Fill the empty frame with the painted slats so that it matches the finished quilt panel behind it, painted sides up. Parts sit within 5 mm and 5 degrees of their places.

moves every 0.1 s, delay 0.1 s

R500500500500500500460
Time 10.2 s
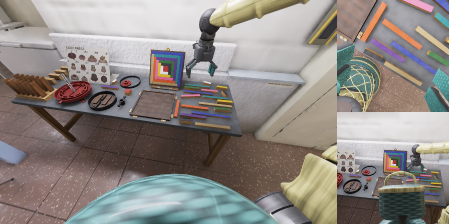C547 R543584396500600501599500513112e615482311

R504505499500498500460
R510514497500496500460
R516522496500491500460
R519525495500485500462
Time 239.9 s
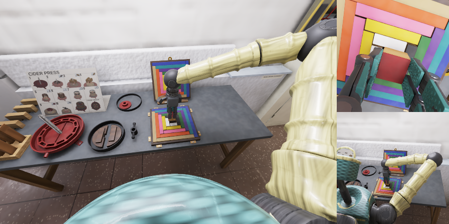C547 R507634372500600501488499599043e616531348

hold
R500500499500500500500
R500500500
R500501500
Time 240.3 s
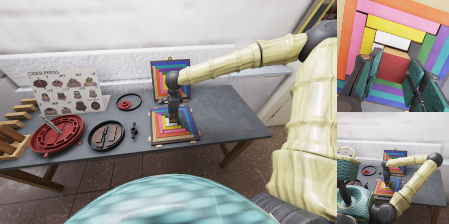C547 R508635372500600500487500599043e616531348

R500505500
R500510499
R500514500
R500516500
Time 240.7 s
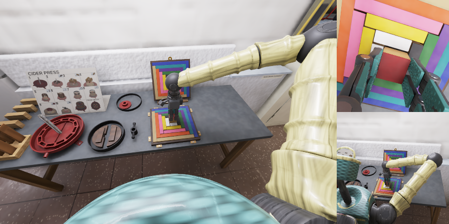C547 R508639372500600500487500599043e616533349

R500516500e498509505
R500513499e499508504
R500509499e500504502
R499504500501501500500e499502501
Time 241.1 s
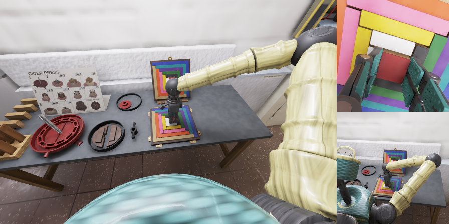C547 R508644371500600500487500599043e615535350

hold
R500500500500500500500
hold
hold
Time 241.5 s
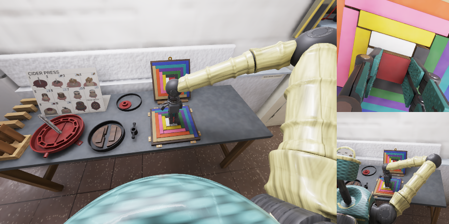C547 R508645372500600501488499599043e615536351

hold
R499500500500500500510
R499500500500500500509
hold
R500500500
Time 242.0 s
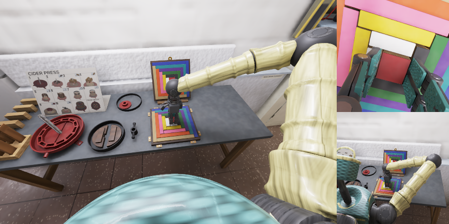C547 R508645372500600501488499599053e615536351

R500498500
R500487500
R502474499500500500540
R511462497500500500540e517483483
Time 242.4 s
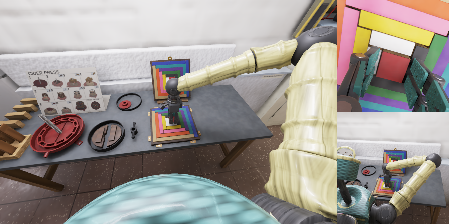C547 R508641372500600501488499599052e616533349

R521456494500500500540e528485476
R531458492500500500537e536488470
R538464491e541493466
R543470489e544499463
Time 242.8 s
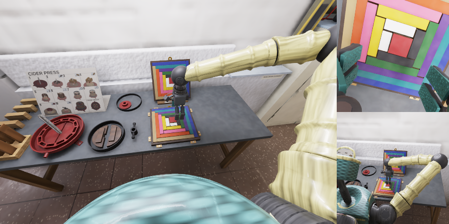C547 R519623369499600501488499599112e631528336

R546474489e544503461
R546476488e543507460
R544477489e538511462
R535482491
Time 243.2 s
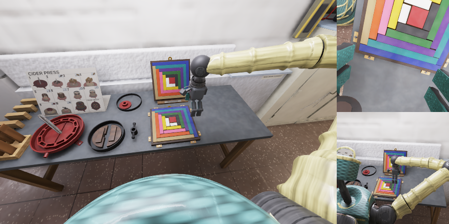C547 R538612364499600501488499599112e650531318

R524489494
R511495497
hold
R500500500
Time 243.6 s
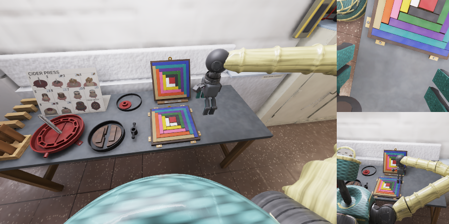C547 R547607362499600501488499599112e656532312

hold
hold
hold
hold
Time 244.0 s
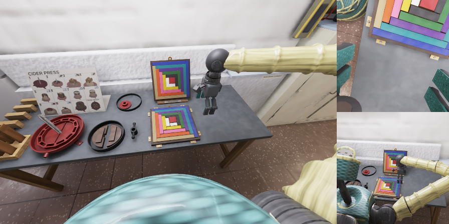C547 R547607362499600501488499599112e656532312

hold
hold
hold
hold
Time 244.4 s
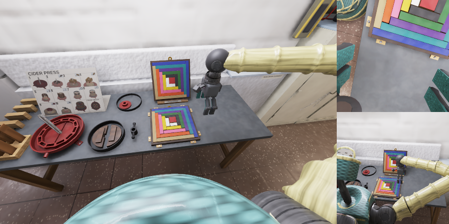C547 R547607362499600501488499599112e656532312

hold
hold
hold
hold
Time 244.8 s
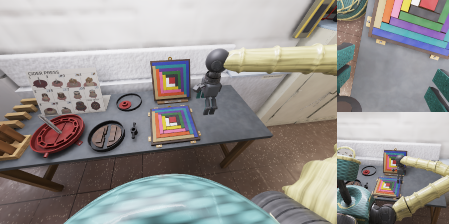C547 R547607362499600501488499599112e656532312

done
